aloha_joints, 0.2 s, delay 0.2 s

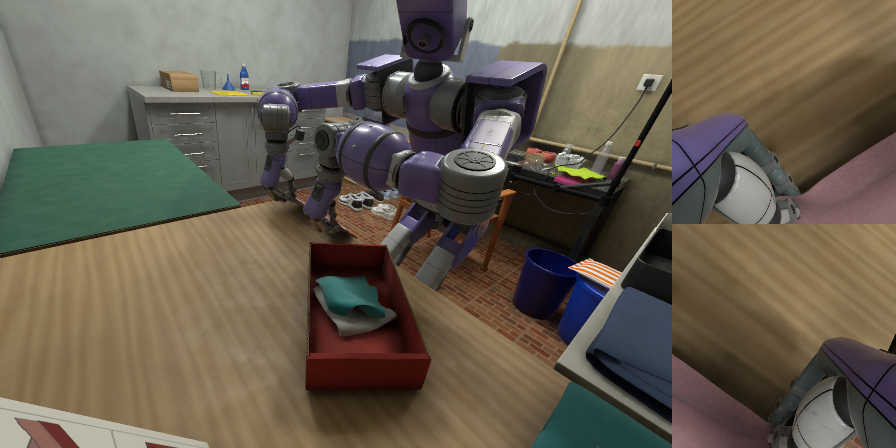R joints 103 58 -84 120 79 -84 57, 389 -175 45, -59 1 -81, 81 10 -58, 0, tips 15 37 123, 20 50 125, 4 49 124, -12 47 121. L joints 102 30 -84 116 74 -90 88, 376 11 45, -58 -9 -81, -81 -2 59, 0, tips 16 -38 124, 21 -52 126, 4 -52 125, -12 -47 122. Torso joints 376. Base. Camera 792 568 406, -55 -70 -46, -81 58 8
[1.783, 0.527, -1.466, 2.021, 1.283, -1.577, 1.536, 0.00, 0.016, -0.038, 0.124, 0.021, -0.052, 0.126, 0.004, -0.052, 0.125, -0.012, -0.047, 0.122, 1.792, 1.008, -1.458, 2.089, 1.373, -1.458, 1.001, 0.00, 0.015, 0.037, 0.123, 0.020, 0.050, 0.125, 0.004, 0.049, 0.124, -0.012, 0.047, 0.121, 0.376, 0.000, 0.000, 0.000]

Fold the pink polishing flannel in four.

[1.787, 0.498, -1.456, 1.869, 1.275, -1.550, 1.414, 0.00, 0.017, -0.055, 0.117, 0.020, -0.039, 0.121, 0.004, -0.047, 0.123, -0.012, -0.048, 0.122, 1.793, 0.931, -1.447, 1.928, 1.368, -1.453, 0.908, 0.00, 0.017, 0.052, 0.118, 0.020, 0.038, 0.120, 0.004, 0.048, 0.123, -0.012, 0.047, 0.121, 0.376, 0.000, 0.000, 0.000]
